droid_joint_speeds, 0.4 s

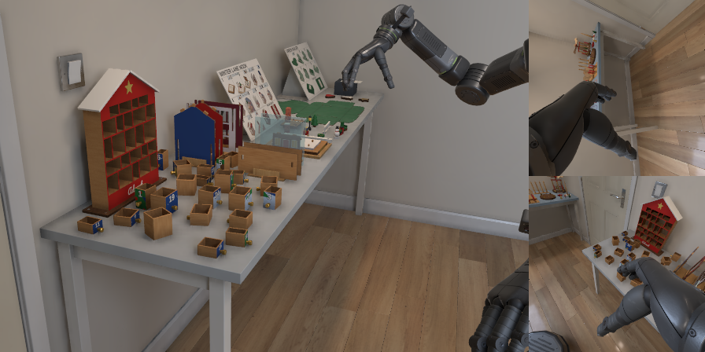R joints 3 61 33 99 90 -89 11, 379 -458 339, 0 50 -87, 100 0 0, 96, tips 15 -12 123, 21 106 124, 4 106 125, -13 107 122, -28 104 102. L joints 30 47 -20 97 18 -79 7, 520 461 196, 0 50 -87, -100 0 0, 96, tips 15 12 123, 21 -106 124, 4 -106 125, -13 -107 122, -28 -104 102. Torso joints 376. Base. Camera 891 850 587, -16 -92 -35, -99 16 3

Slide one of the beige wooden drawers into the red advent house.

[-0.01, 0.00, 0.02, 0.01, 0.00, -0.01, 0.00, 0.00, 0.000, 0.000, 0.000, 0.000, 0.000, 0.000, 0.000, 0.000, 0.000, 0.000, 0.000, 0.000, 0.000, 0.000, 0.000, -0.01, 0.01, 0.00, 0.01, 0.00, 0.00, 0.00, 0.00, 0.000, 0.000, 0.000, 0.000, 0.000, 0.000, 0.000, 0.000, 0.000, 0.000, 0.000, 0.000, 0.000, 0.000, 0.000, 0.000, 0.154, -0.122, -0.175]
